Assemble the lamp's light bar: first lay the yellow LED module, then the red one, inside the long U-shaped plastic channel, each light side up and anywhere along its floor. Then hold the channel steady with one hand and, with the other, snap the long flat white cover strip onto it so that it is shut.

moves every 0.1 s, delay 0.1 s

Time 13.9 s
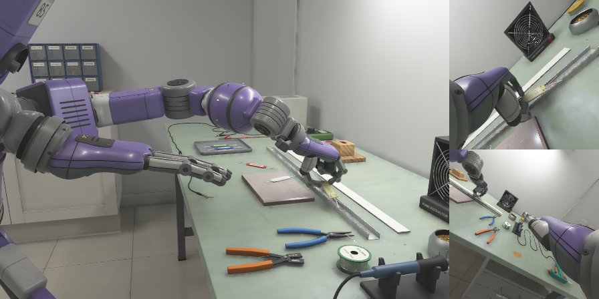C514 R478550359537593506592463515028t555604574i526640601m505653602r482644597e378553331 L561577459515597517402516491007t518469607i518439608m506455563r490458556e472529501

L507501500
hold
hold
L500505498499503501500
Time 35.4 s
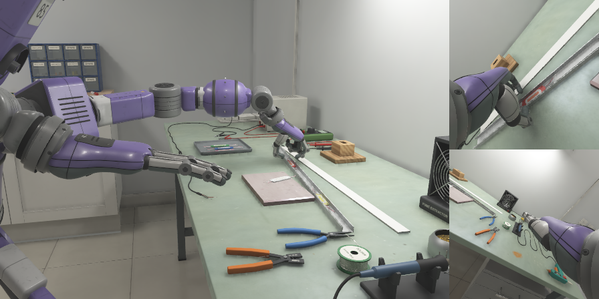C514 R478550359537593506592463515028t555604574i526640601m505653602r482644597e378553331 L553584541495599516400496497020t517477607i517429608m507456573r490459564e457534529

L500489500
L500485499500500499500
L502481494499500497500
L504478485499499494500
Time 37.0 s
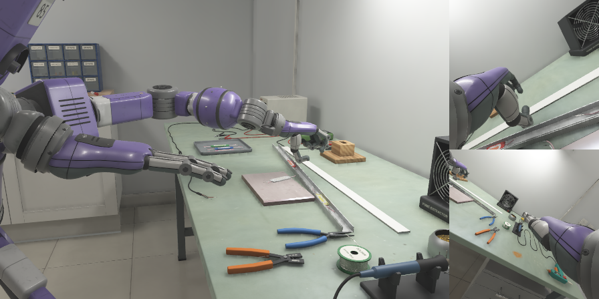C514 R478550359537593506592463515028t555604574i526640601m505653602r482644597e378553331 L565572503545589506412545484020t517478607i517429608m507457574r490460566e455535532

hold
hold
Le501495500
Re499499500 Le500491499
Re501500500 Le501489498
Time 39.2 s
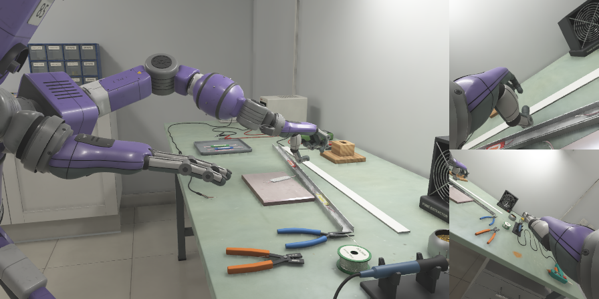C514 R477550359537593506592463515028t555604574i526640601m505653602r482644597e378553331 L565572503545589506413545483020t517478607i517429608m507457574r490460566e457514524

R500499500e504504499 Le498502500
Re504505498 Le498504501
Re505505498 L500499500e498506501
Re506506498 Le497506501
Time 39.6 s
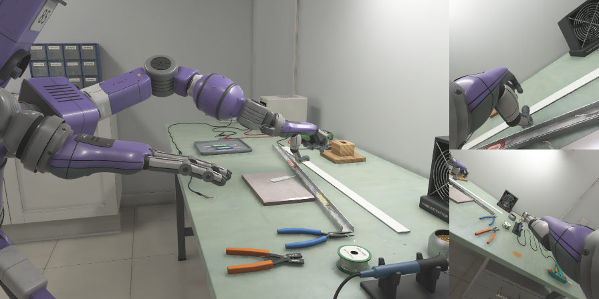C514 R478549359537593506592463515028t555604574i526640601m505653602r482644597e379554330 L565571503545589506412545483020t517478607i517429608m507457574r490460566e456516524

Re507508498 Le497508501
R500498500e508508497 Le496508500
Re509509497 L500499500e496509500
Re510510497 Le496510500
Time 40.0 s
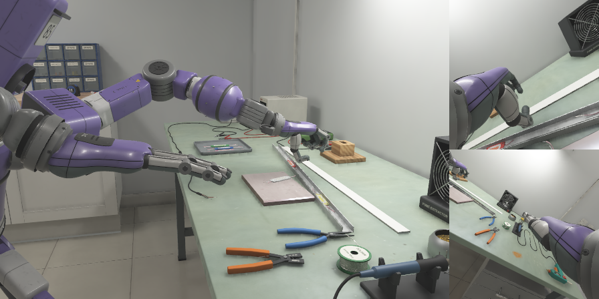C514 R477549359537593506592463515028t555604574i526640601m505653602r482644597e382558329 L565571503545589506413545483020t517478607i517429608m507457574r490460566e455519525

Re510509498 Le496510499
Re510509498 Le496510498
R500499500e509508498 Le496510498
Re509508498 Le496510497
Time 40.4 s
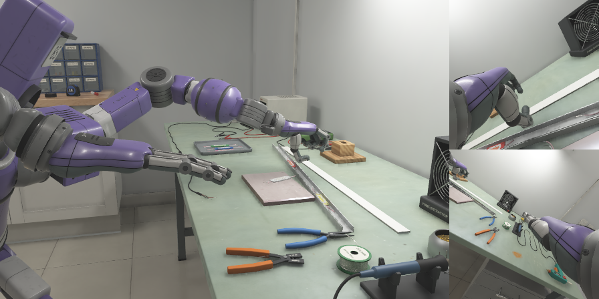C514 R478549359537593506592463515028t555604574i526640601m505653602r482644597e386562328 L565571503545589506413546483020t517478607i517429608m507457574r490460566e454523524

Re510509498 L500500500e496511496
R500500500e510509499 Le496511496
Re510508499 L500500500e497511496
R500500500e509507500 Le497511497
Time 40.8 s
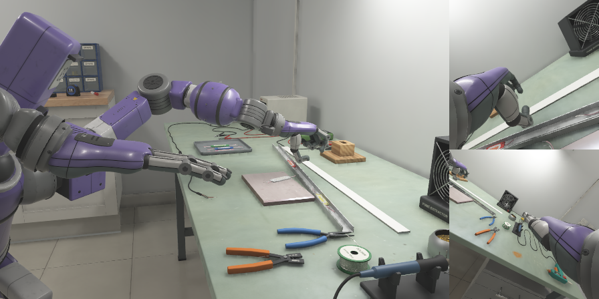C514 R477549359537593506592463515028t555604574i526640601m505653602r482644597e390566328 L565571503545589506413545483020t517478607i517429608m507457574r490460566e452528523

Re508507500 Le498511497
Re507506500 Le498511497
Re506505501 L500501500e498511497
Re505504501 Le498509497
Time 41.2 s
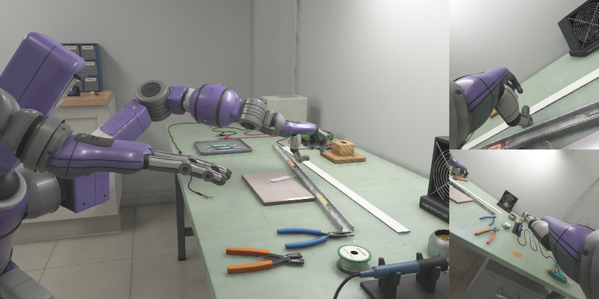C514 R477549359537593506592463515028t555604574i526640601m505653602r482644597e393569328 L565571503545589506413545483020t517478607i517429608m507457574r490460566e451533522

Re504504501 Le499507498
R500501500e503503501 Le500505499
Re501502500 Le500504499
hold
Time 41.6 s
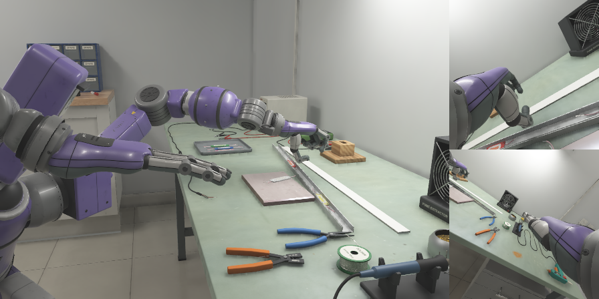C514 R477550359537593506592463515028t555604574i526640601m505653602r482644597e395570328 L565571504545589506413545483020t517478607i517429608m507457574r490460566e450536521

hold
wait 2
Rm500499501
Rm500497504
hold
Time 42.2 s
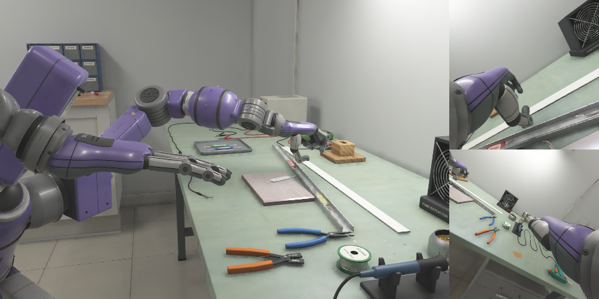C514 R477550359537593506592463515028t555604574i526640601m505652603r482644597e395570328 L565571504545589506413545483020t517478607i517429608m507457574r490460566e450537521

hold
hold
hold
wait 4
L508504501498500508500
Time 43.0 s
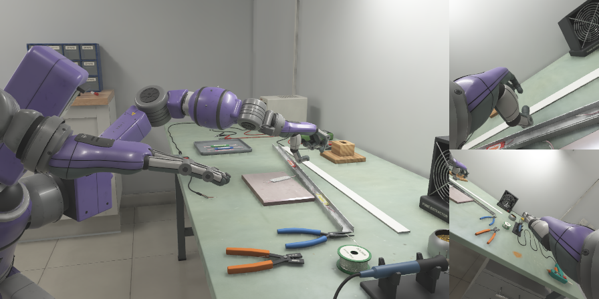C514 R477550359537593506592463515026t555604574i526640601m505650606r482644597e395570328 L565572504545589506412545483020t517478607i517429608m507457574r490460566e450537521

L515509502496500515500
L518511502495501519500
L516512503495501518500
L514514502495501516500
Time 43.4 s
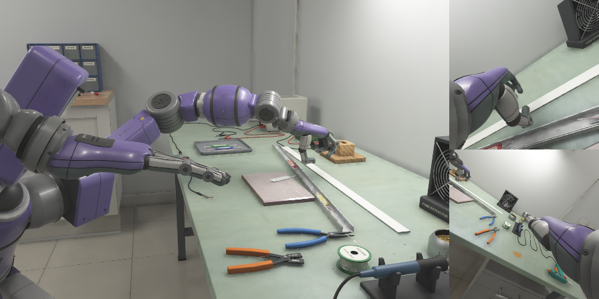C514 R477550359537593506592463515026t555604574i526640601m505650606r482644597e395570328 L570575504524597501405524482020t517478607i517429608m507457574r490460566e459540514

L513517501496501514500
L509520500497501509500
L504521500499500504500
L501517502
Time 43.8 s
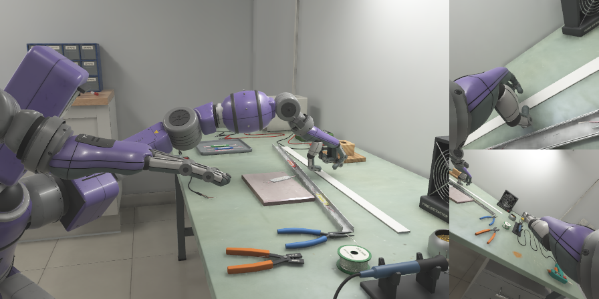C514 R478550359537593506592463515026t555604574i526640601m505650606r482644597e395570328 L574583504507600496402506482020t517478607i517429608m507457574r490460566e473550501

L500513501
L500507500
hold
hold
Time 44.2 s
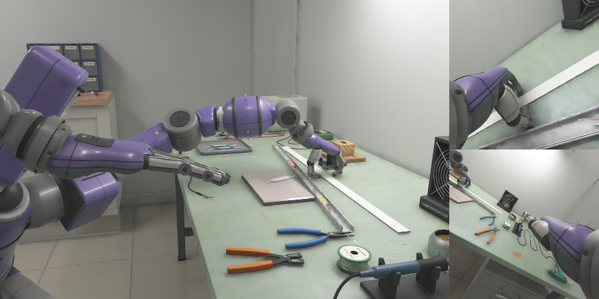C514 R477550359537593506592463515026t555604574i526640601m505650606r482644597e395570328 L574588504507600496402506482019t516477606i517429608m507457574r490460566e473551503

Lt501499500i500501500
Lt501495500i501505500
hold
Li500505500
Li500505500
Lt500498500i500505500
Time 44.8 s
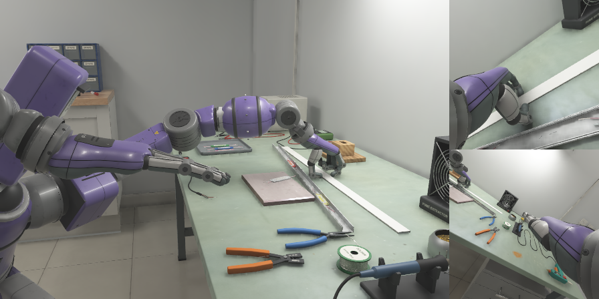C514 R477550359537593506592463515026t555604574i526640601m505650606r482644597e395570328 L574588504507600496402506482013t517473606i518434608m507457574r490460566e472551503

Lt500500499i501503498
L500502500t500499499i501503498m500500498r500500498
Lt500495498i501506497m500500497r500500497
Lm500500497r500500497
Lt500494498i501507497m500500497r500500497
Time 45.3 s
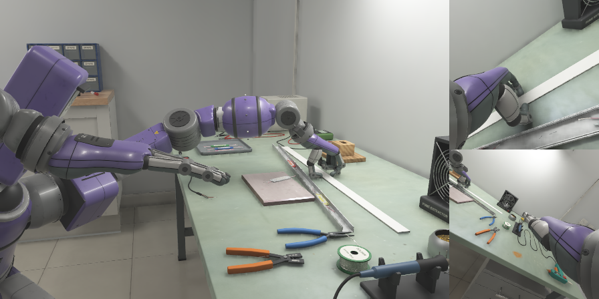C514 R477550359537593506592463515026t555604574i526640601m505650606r482644597e395570328 L574588504507600496402506482012t517473606i518435608m507456572r490460564e472551503

Li501508497m500500497r500500497
hold
Lt501493497i502510496m500500497r500499498
R503504510 L501498501499500500500
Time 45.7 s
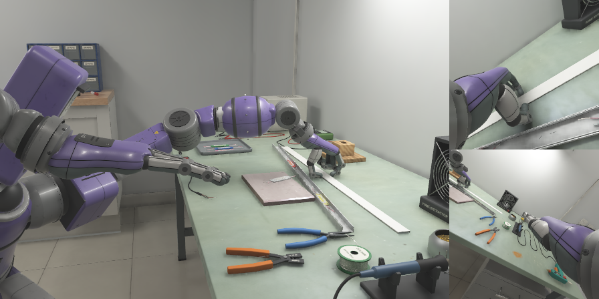C514 R477550359537593506592463515026t555604574i526640601m505650606r482644597e395570328 L574588504507600496402506482012t517473606i517435608m507456568r490460560e472551503

R507509524501499501500 L500494501498500501500t501492497i502511496m500500497r500499498
R510513537501498501500 L498489501497500501500t500491496i501511495r500499497
R511515543501497501500 L497483500497500501500m500499498
R511516547 L490478500498501500500
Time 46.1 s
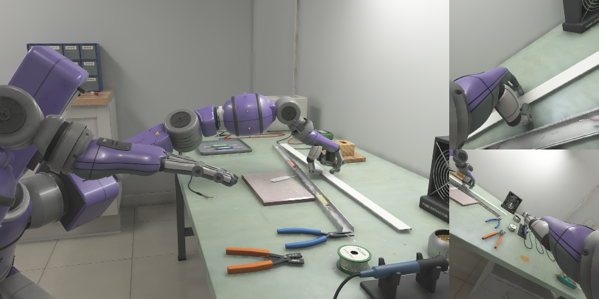C514 R481554371536593508592464516026t555604574i526640601m505650606r482644597e399571330 L573584504506600493402504482012t518473607i517436609m507456565r490458557e473551502

R512516546501498500500 L481478501499503500500
R511516547501497500500 L471483504499504500500i502511495m500499498r500499499
R512517548502497501500 L466493505500506501500
R513517546502498501500e519498519 L470501504500507501500
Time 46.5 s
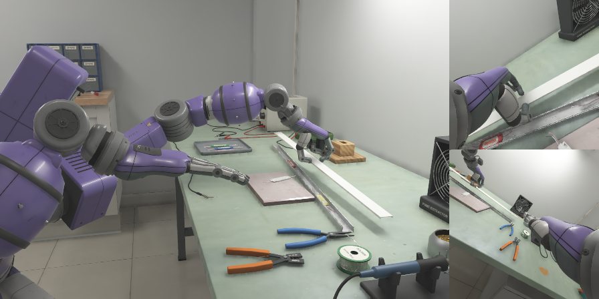C514 R486561391534593511591464519026t555604574i526640601m505650606r482644597e407572337 L564577505505599491401504486013t518473607i517436609m507455563r490457556e466546510

R514517545501498501500 L477503503500505501500
R516519545501497500500 L486503502500503501500
R517520544502497500500
R519521542502498500500m500500499 L499500500
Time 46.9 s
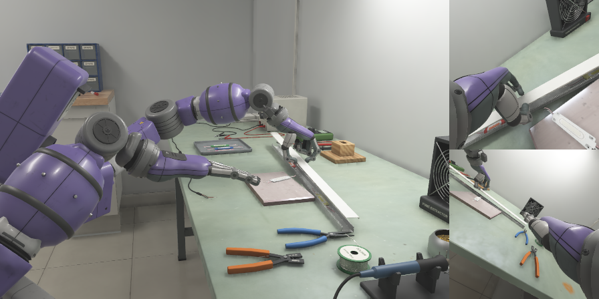C514 R493568410533593514591465522026t555604574i526640601m505650606r482644597e415572346 L556577507504600491400504493013t518473607i517436609m507455562r490457556e458547522

R522521540502499499500
R526524536503499499500e514502525
R530526529503499499500e508494518
R534526522503499498500e505488515
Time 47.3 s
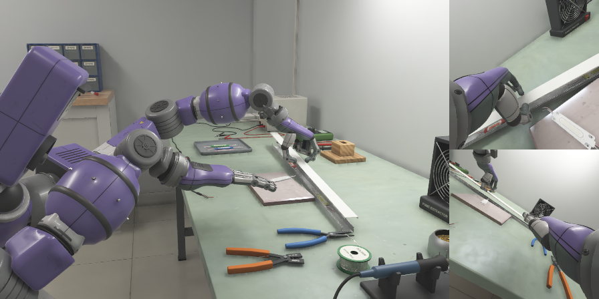C514 R503578426533593517591464522026t555604574i526640601m505650605r482644597e423574357 L556577507504600491400503493013t518473607i517436609m507455562r490457556e457546522

R536526517503500497500e506487517
R533522512503501497500m500500501e505491517 Le499499500
R526517508503501498500e505495515
R515510504502500498500e503498509
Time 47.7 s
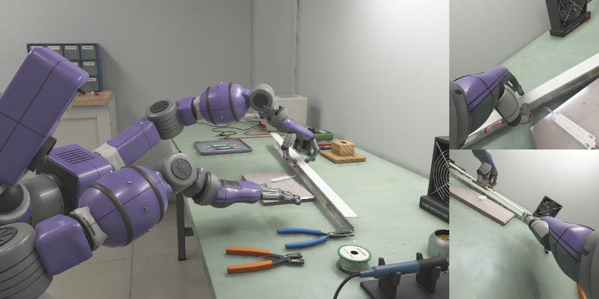C514 R517588433535591521590461521027t555604574i526640601m505650605r482644597e426570365 L556577507504600491400503493013t518473607i517436609m507455562r490457556e457547522

R507505501
hold
Rm500500499
hold
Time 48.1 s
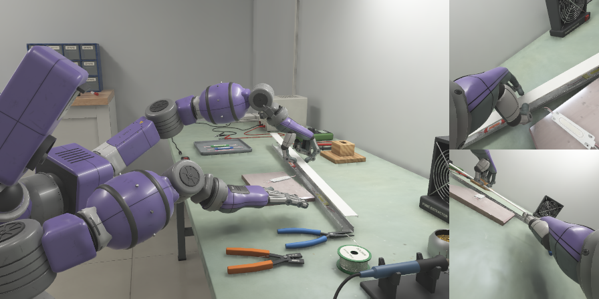C514 R520590434536591522589459521026t555604574i526640601m505650606r482644597e427569368 L556577507504600491400503493013t518473607i517436609m507455562r490457556e457546522

L500502500500501499500
L500506500
L501508500499501500500
Rm500500501 L501508499499501500500
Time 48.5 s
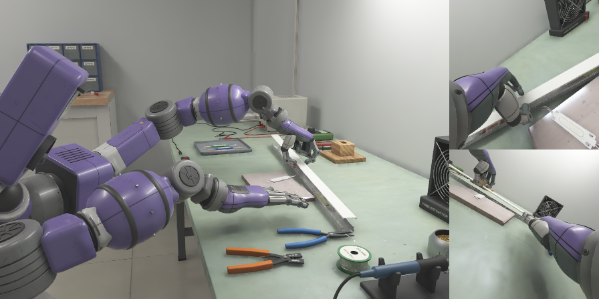C514 R520590434537591522589459521026t555604574i526640601m505650605r482644597e427569367 L556579507505599491400504494013t518473607i517436609m507455562r490457556e457547523

L500505499
L500502500
hold
L500500500
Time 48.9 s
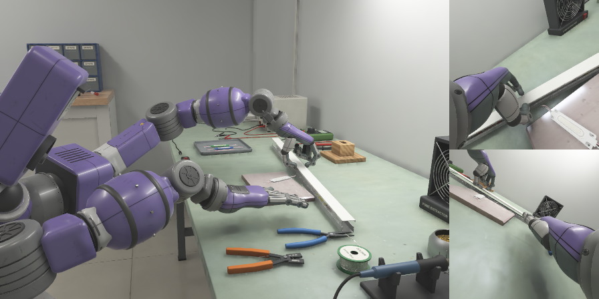C514 R520590434536591522589459521026t555604574i526640601m505650606r482644597e427569367 L556581507505599490400504494013t518473607i517436609m507455562r490457556e457548523

Rm500500499
L500501500500501500500
L500503500
L500505500
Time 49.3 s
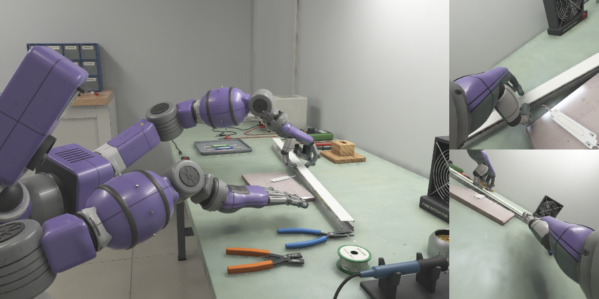C514 R520590434536591522589459521026t555604574i526640601m505650606r482644597e427569367 L556581507504599490400504495013t518473607i517436609m507455562r490457556e457549524

L500505500500500499500
R502503501m500500501 L500504500
R506507502e501498504 L500504500
R511511503501500499500e503498508 L500504500
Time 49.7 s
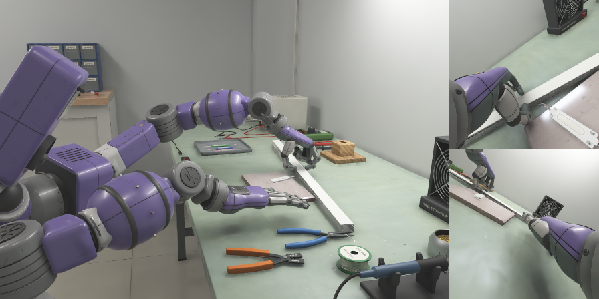C514 R521591434536591522589459521027t555604574i526640601m505651605r482644597e427570368 L556583506505599490400505495013t518473607i517436609m507455562r490457556e457550525

R515512504501501499500e504501513 L500504501499500500500
R517512504m500500499 L500502500
R517510504 L500503500
R515509502m500500499 L500503500
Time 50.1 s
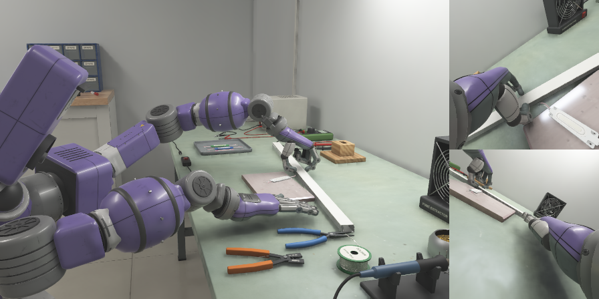C514 R527596436537590522589458520026t555604574i526640601m505650606r482644597e428570373 L556584507506599489400505495013t518473607i517436609m507455562r490457556e457550525

R512505502
R507502501500500499500
hold
R501501499
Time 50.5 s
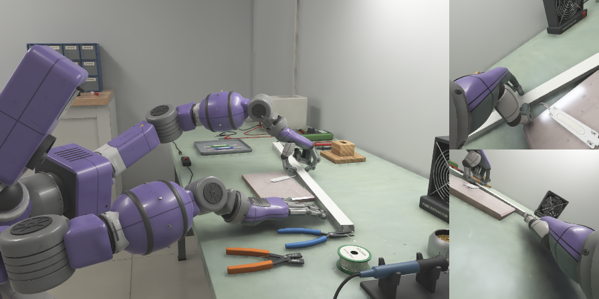C514 R531598436538590522589458520026t555604574i526640601m505650605r482644597e430572378 L556584507506599489400505495013t518473607i517435609m507455562r490457556e457551525

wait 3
L500501500
L500499500
L500496500500500501500
L500494500501499501500
